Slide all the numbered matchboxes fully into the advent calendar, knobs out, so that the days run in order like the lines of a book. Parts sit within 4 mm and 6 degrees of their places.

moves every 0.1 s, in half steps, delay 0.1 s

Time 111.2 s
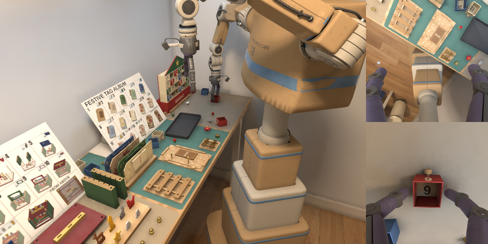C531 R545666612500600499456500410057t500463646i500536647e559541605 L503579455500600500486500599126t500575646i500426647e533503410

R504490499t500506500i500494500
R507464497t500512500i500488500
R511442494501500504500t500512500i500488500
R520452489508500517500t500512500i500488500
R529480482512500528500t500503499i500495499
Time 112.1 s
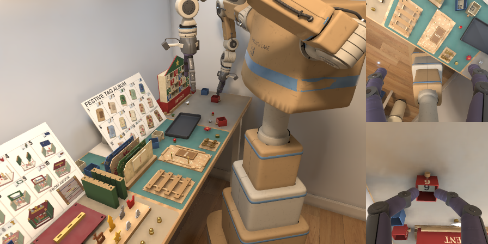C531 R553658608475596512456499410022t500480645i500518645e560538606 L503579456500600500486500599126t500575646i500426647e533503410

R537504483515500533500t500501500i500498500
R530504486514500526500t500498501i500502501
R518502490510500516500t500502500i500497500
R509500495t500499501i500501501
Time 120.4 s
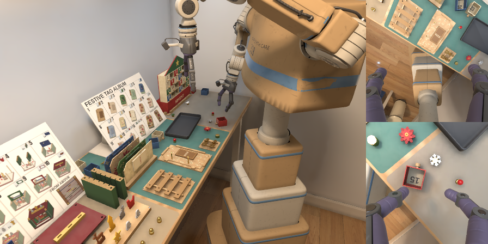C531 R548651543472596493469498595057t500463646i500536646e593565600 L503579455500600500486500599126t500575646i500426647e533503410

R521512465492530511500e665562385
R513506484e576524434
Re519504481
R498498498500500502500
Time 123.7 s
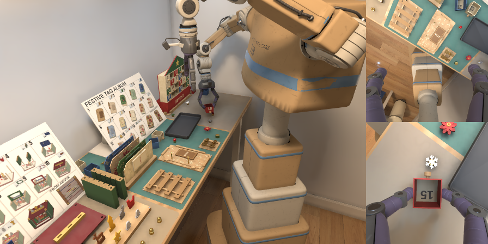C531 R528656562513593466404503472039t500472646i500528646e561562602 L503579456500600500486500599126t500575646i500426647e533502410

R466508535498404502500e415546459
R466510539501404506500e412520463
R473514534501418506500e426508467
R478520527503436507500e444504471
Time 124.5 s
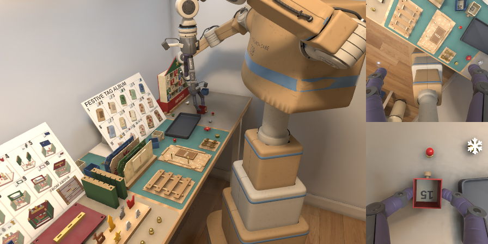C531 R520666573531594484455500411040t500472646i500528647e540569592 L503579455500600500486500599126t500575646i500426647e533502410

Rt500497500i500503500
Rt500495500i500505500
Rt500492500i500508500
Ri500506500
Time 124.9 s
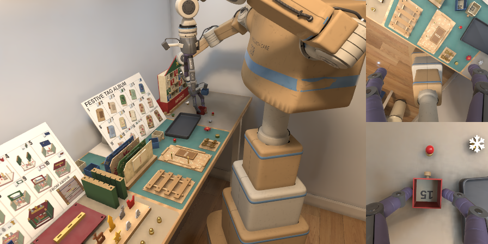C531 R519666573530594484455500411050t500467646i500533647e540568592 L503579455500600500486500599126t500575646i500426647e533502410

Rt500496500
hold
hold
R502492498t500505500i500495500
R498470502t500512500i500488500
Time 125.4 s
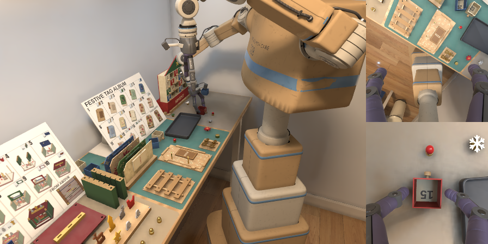C531 R520666573530594484455500411056t500464646i500536647e540568592 L503579455500600500486500599126t500575646i500426647e533502410

R493446503503500505500t500512500i500488500
R508454497511498520500t500512500i500488500
R526476490519498537500t500502499i500496499
R539492482522500546500t500505499i500492498
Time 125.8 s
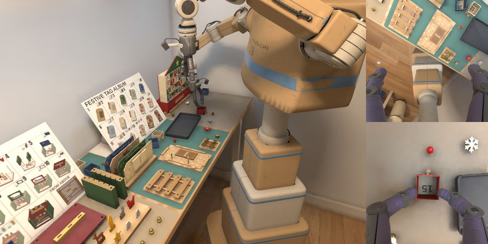C531 R520659574517598492456501410029t500477646i500523647e548560599 L503579455500600500486500599126t500575646i500426647e533502410

R538494477521502548500t500501500i500498500
R536498477520500543500t500505500i500494499
R533500479516500541500t500502501i500499501
R533502479516500541500t500502499i500496499
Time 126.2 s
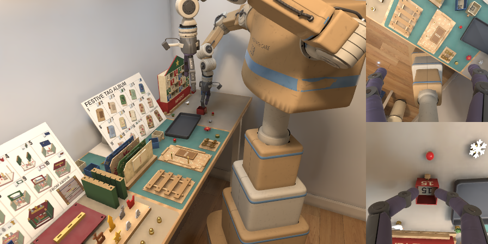C531 R526659570486599506456500410021t500481646i500518646e556553603 L503579455500600500486500599126t500575646i500426647e533502410

R531500480515500537500t500501500i500499500
R526498488512500528500t500499500i500501500
R518500488509500522500t500499501i500502501
R514500488509500520500
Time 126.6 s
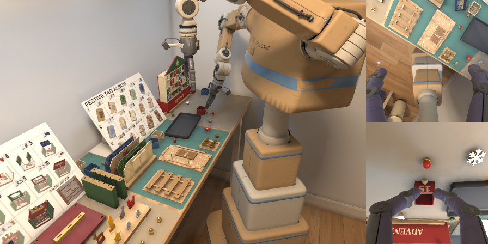C531 R531659567467593515456498410022t500480646i500518646e561556604 L503579455500600500486500599126t500575646i500426647e533502410

R513500492509500520500
R516500498511500520500
R517500507512500516500
R513500508511500510500
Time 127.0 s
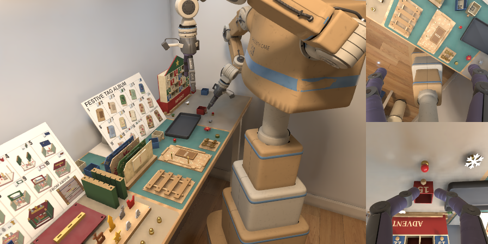C531 R533659566457588520456499410023t500480646i500519647e568569600 L503579455500600500486500599126t500575646i500426647e533502410

hold
R502500500
hold
hold
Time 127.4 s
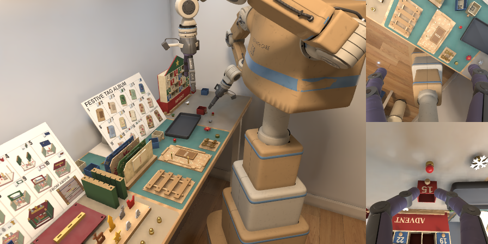C531 R534659567455587522456500410023t500480646i500519647e570572599 L503579455500600500486500599126t500575646i500426647e533503410

R486526502
R473552508
R474552512
R487532508t500505500i500495500
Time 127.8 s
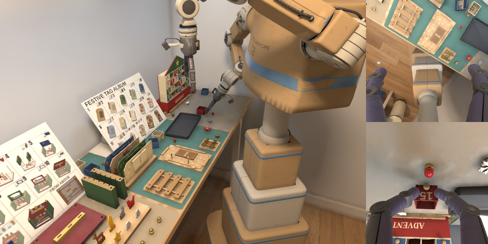C531 R529668568455586523456500410023t500480646i500519647e567573598 L503579455500600500486500599126t500575646i500426647e533503410

R494516501
R498504498t500505500i500495500
Rt500505500i500495500
Rt500505500i500495500
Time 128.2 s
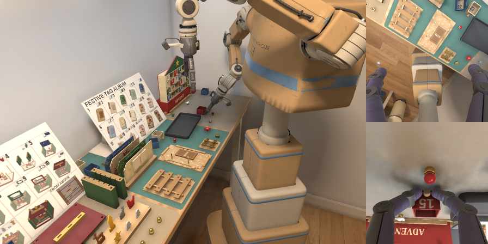C531 R528670569455586522456500410013t500485646i500514647e566573598 L503579455500600500486500599126t500575646i500426647e533502410

Rt500506500i500495500
Rt500501499i500499499
R503500496t500504498i500494497
R503496496t500507496i500490495
R503470496t500507497
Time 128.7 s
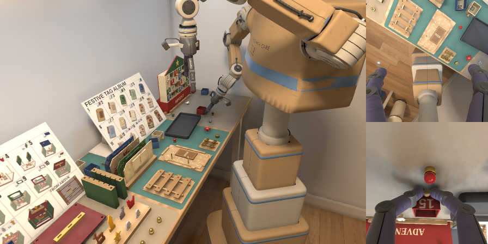C531 R528670569455587522456500410008t500487646i500512646e566573598 L503579455500600500486500599126t500575646i500426647e533503410

R502438500t500505498i500493497
R492416511501500504500t500503499i500496499
R480412525t500504499i500495498
R466420541503500508500i500494498
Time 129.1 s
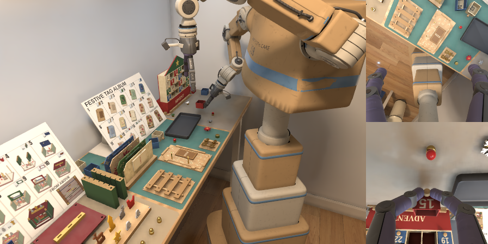C531 R526656571454586522456500410008t500488646i500512646e565562603 L503579455500600500486500599126t500575646i500426647e533502410

R454430554502498510500t500505498i500492497
R447438559502498512500i500493497
R443444560502498510500t500504498i500494498
R436460553503498507500t500503499i500495499
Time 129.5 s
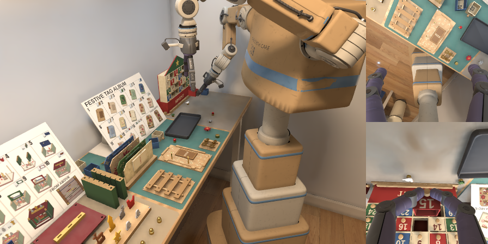C531 R514643583447582523457498410007t500488646i500512646e562542606 L503579456500600500486500599126t500575646i500426647e533502410

R428474550i500496499
R440486540i500495498
R455492528t500504498i500493497
R478496511t500504499i500494498
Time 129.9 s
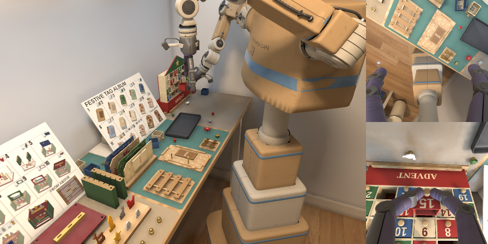C531 R501640592446581524457498410008t500488646i500512646e561537606 L503579455500600500486500599126t500575646i500426647e533502410

Rt500503499i500496499
hold
hold
R498496500498504498500i500495498
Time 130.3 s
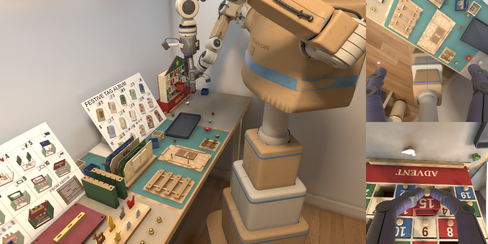C531 R500640593446581524457498410008t500488646i500512647e561537606 L503579455500600500486500599126t500575646i500426647e533502410

R492496503497506495500
R487494506
R485494506
R492496503
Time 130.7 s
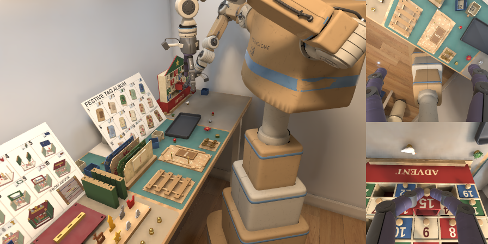C531 R497639594449582524455498411008t500488646i500512647e560538606 L503579455500600500486500599126t500575646i500426647e533502410

hold
hold
hold
R485496508
R465496515
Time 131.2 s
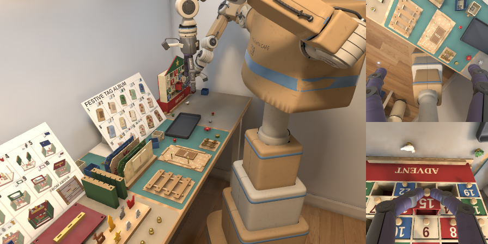C531 R496640594449582524455498411008t500488646i500512647e560538606 L503579455500600500486500599126t500575646i500426647e533502410

R461498517
R467498515t500502499i500497499
R480496511t500501500i500499500
R491494505500500500500t500499500i500501500
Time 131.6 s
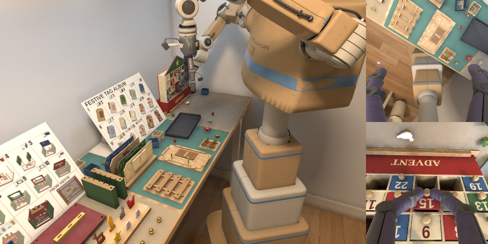C531 R488640598449582524455498411008t500487646i500512647e559542605 L503579456500600500486500599126t500575646i500426647e533502410

R498496500t500497500i500503500
R507496497t500495500i500505500
R534498487t500494500i500506500
R565500481498494498500t500495500i500505500
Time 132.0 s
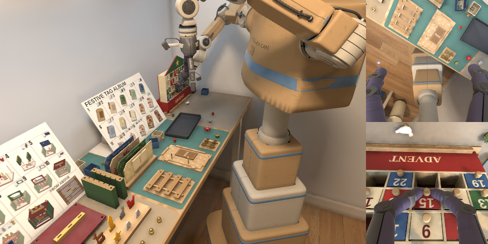C531 R488640598449582524455498411016t500483646i500515647e559541605 L503579455500600500486500599126t500575646i500426647e533502410

R576506505494468483500t500485500i500515500
R571512539493438469500t500483500i500518500
R561514566492420458500
R556516573497418455500
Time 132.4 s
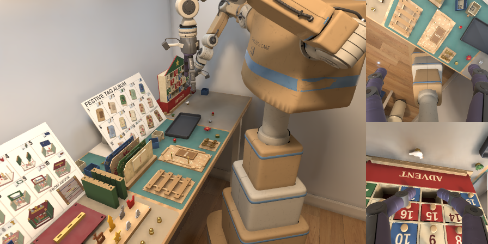C531 R504643603461592504490500401050t500466646i500532647e561530605 L503579455500600500486500599126t500575646i500426647e533502410

R555516577505416452500
R555518577513416453500
R555518577519418456500
R560520574524418459500
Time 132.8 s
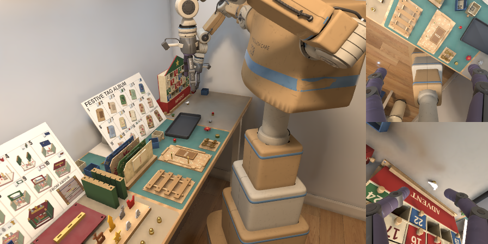C531 R514647618489599496542501409056t500464646i500536647e558539605 L503579455500600500486500599126t500575646i500426647e533502410

R561520568530420462500
R557520567535418467500
R546516559534426475500
R535512548531442482500
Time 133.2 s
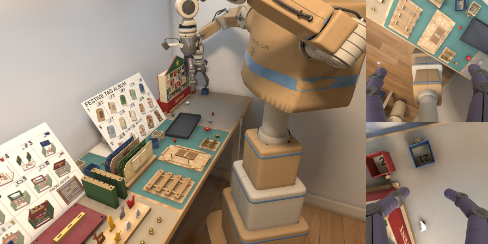C531 R526652633510598516585500447056t500464646i500536647e558549605 L503579456500600500486500599126t500575646i500426647e533502410

R522504528522464489500
hold
R502496500
hold
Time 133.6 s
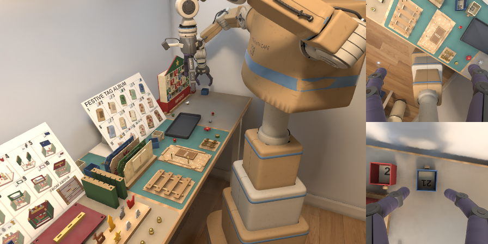C531 R529653639511595530594499467056t500464646i500536647e558549605 L503579455500600500486500599126t500575646i500426647e533502410

hold
R509528507500502502500
R512556516
R512556518502502500500e488560484
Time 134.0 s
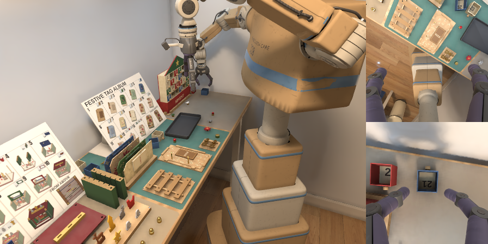C531 R530658640511595530594499466056t500464646i500536647e558555604 L503579455500600500486500599126t500575646i500426647e533502410

R508538511t500505500i500495500
R505520507
R506510503t500505500i500495500
Rt500506500i500495500
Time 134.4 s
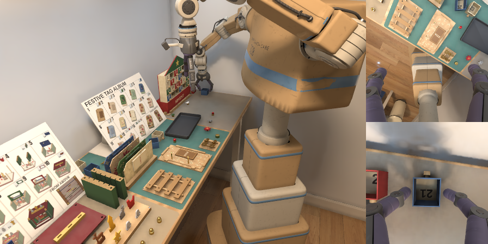C531 R530666643512595530594499466048t500468646i500532647e556561602 L503579455500600500486500599126t500575646i500426647e533502410

Rt500506500i500494500
Rt500506500i500494500
Rt500502499i500497499
Rt500505498i500492497
R503492494t500507498i500489497
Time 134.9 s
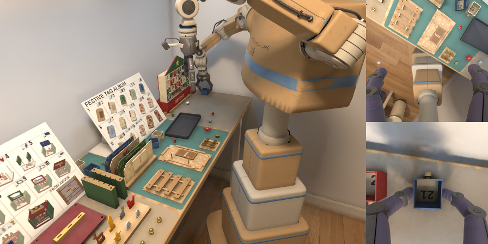C531 R530666643512594531594500466041t500472646i500529647e556561602 L503579455500600500486500599126t500575646i500426647e533503410

R501476480500506500500
R500460460500514500500
R504466430500532500500
R509482408500548500500t500507498
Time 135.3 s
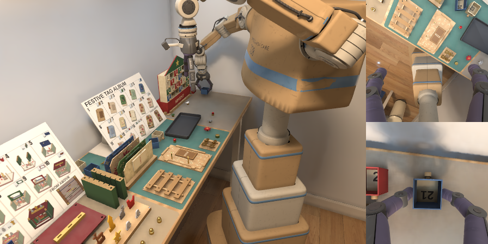C531 R530661638514594530591500459039t500473646i500528646e557556603 L503579456500600500486500599126t500575646i500426647e533502410

R507492398498556500500
R509496396498558500500
R510496394500558500500
R510496394500558500500
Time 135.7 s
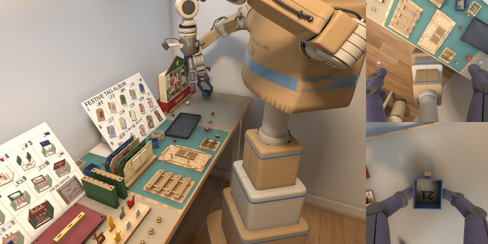C531 R532660617523595523569501427039t500473646i500528646e555559602 L503579455500600500486500599126t500575646i500426647e533503410

R510496394498558498500e478524485
R509496400498556498500e474514486
R507502412498548500500e475512488
R506512432498538500500e481516489
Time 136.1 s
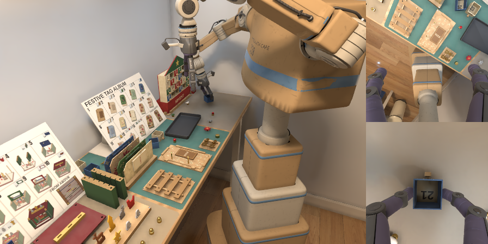C531 R533660596530595512535501406039t500473646i500529646e551562600 L503579455500600500486500599126t500575646i500426647e533502410

R506522460e484518487
R504528486498506500500t500505499i500492498
R503520496t500502500i500497500
Rt500499500i500501500
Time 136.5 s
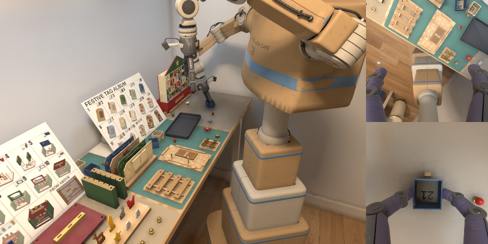C531 R534666590532595507523500403040t500472646i500529647e549566598 L503579456500600500486500599126t500575646i500426647e533502410

Rt500497500i500503500
Rt500495500i500505500
Rt500492500i500507500
Rt500494500i500504500
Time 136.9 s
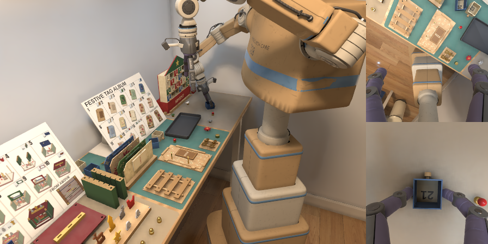C531 R534666590532595507523500403047t500469646i500532647e549566598 L503579455500600500486500599126t500575646i500426647e533502410

hold
hold
hold
R503492496t500506500i500494500
R497468495t500512500i500488500
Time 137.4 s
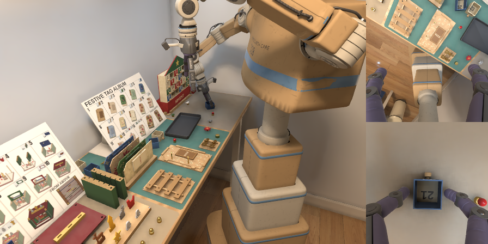C531 R534666590532595507523500403055t500464646i500535647e550565598 L503579455500600500486500599126t500575646i500426647e533502410

R494444497499500506500t500512500i500488500e502456516
R508454503497502524500t500511500i500488500e537414538
R531480507490500541500t500504499i500494499
R546494505486500553500t500504500i500496500
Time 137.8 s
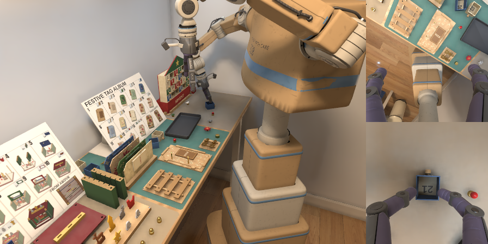C531 R534659590521598506523501403028t500478646i500522647e556550604 L503579455500600500486500599126t500575646i500426647e533502410

R546496505484500554500t500504499i500495499
R544496506484500554500t500502500i500498500
R541498508486500555500t500502499i500496499
R543498512488500557500t500499500i500501500
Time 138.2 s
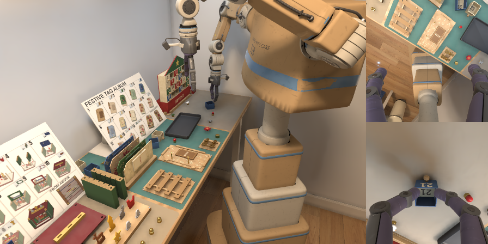C531 R541659591486599496523499403021t500481646i500518646e563535606 L503579455500600500486500599126t500575646i500426647e533503410

R548500517489500559500
R542498514491500549500t500499501
R525496506496498528500
hold
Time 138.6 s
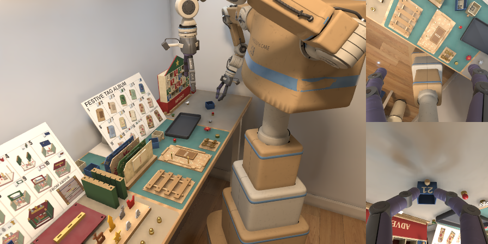C531 R549659593453588488523499403022t500480646i500519646e566546606 L503579456500600500486500599126t500575646i500426647e533503410

R503498496
hold
R497512495500500502500
R481540491
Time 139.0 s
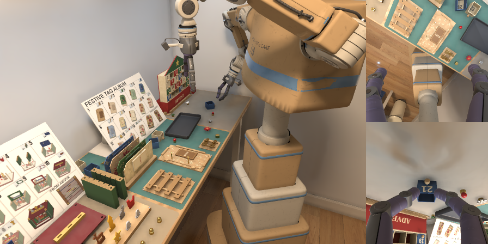C531 R548660593451587488524500403022t500480646i500519646e566548606 L503579455500600500486500599126t500575646i500426647e533503410

R471554490
R473546490
R485526494502502500500t500505500i500496501
R495510495
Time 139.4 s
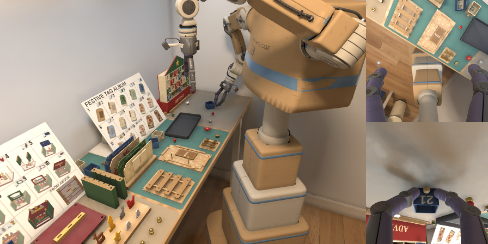C531 R543669591451586488524500403022t500480646i500519646e567556605 L503579456500600500486500599126t500575646i500426647e533503410

R501502496t500505500i500496500
R502500498500500500500t500505500i500494500
Rt500505500i500494500
Rt500505500
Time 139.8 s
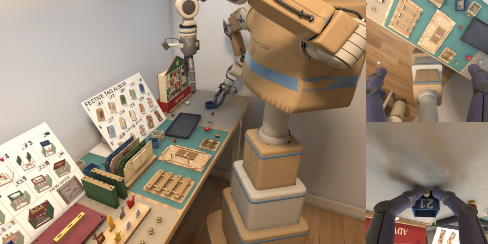C531 R543670591450586489523500403010t500487646i500513647e567556605 L503579455500600500486500599126t500575646i500426647e533503410

Rt500501500i500499500
Rt500504498i500494497
R503486496t500507496i500489495
R502456498t500507497
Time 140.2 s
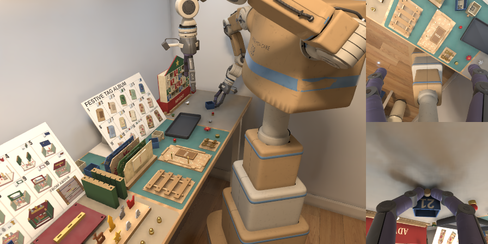C531 R543669591451586488523500403008t500488646i500512646e567556605 L503579455500600500486500599126t500575646i500426647e533503410

R490430497500506502500t500506498i500491497
R469422491499522504500t500505498i500493497
R442434485499540506500i500492497
R416454482499556508500
